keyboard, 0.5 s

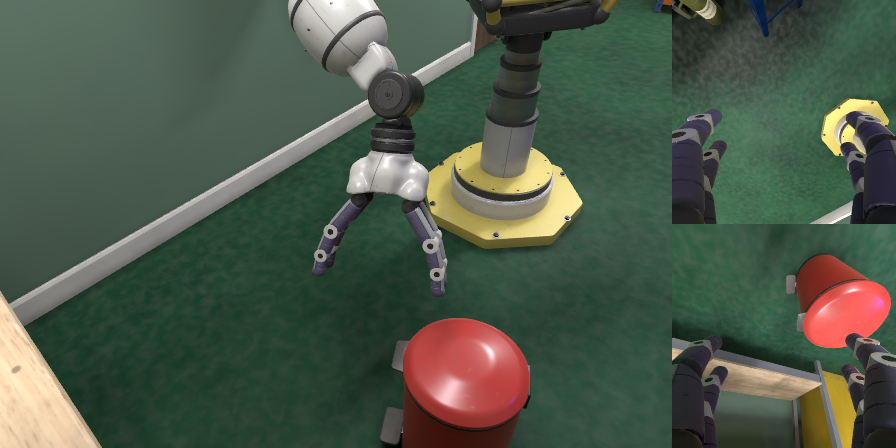R 31 706 668, -14 88 -45, 96 0 -29, 202, tips 29 -117 235, 29 116 235, -29 117 235, -29 -117 235. L 1215 436 1223, 0 100 0, -100 0 -7, 202, tips 29 117 235, 29 -117 234, -29 -117 234, -29 117 234. Camera 1238, -5 65 76, 100 8 0

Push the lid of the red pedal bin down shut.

esc
